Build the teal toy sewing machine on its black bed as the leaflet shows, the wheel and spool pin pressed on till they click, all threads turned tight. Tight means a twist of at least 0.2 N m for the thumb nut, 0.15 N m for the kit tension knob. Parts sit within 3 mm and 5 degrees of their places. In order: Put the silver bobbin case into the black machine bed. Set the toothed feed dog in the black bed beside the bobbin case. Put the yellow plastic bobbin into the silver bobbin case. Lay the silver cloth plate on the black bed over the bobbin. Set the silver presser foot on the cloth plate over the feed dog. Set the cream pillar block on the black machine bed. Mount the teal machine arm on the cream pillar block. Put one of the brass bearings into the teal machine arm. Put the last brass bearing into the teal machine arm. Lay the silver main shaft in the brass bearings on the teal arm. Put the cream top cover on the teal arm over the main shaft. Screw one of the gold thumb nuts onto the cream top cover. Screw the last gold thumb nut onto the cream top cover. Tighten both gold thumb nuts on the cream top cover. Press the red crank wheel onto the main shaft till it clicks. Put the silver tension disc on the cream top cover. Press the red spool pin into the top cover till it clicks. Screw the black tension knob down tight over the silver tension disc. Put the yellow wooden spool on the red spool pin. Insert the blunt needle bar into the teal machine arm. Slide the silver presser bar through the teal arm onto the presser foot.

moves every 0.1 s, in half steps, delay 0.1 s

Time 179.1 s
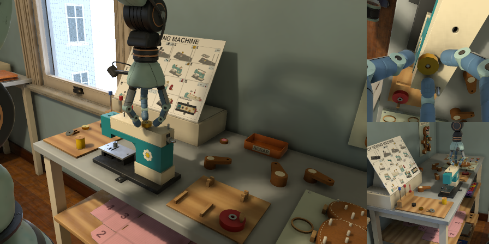C522 R479566417500600501558500581036t500474646i522512646m477513646e447444361

R500500500499388498500
R500500500499388498500
R500500500500388500500
R500500500500388500500
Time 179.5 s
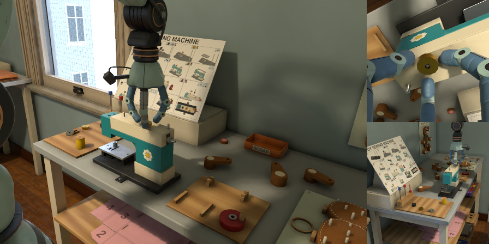C522 R479566417499600501478499597036t500474646i522512646m477513646e447444361

R500500500499392498500
R500500500500390497500
R500500500502390499500
R500500500500390500500
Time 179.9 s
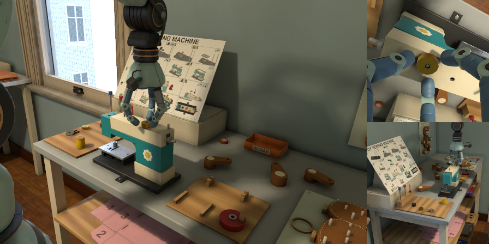C522 R479566417500600501409499541036t500474646i522512646m477513646e447444361

R500500500499390498500
R500502500499388498500
R500504500500390500500
R500506500500390500500
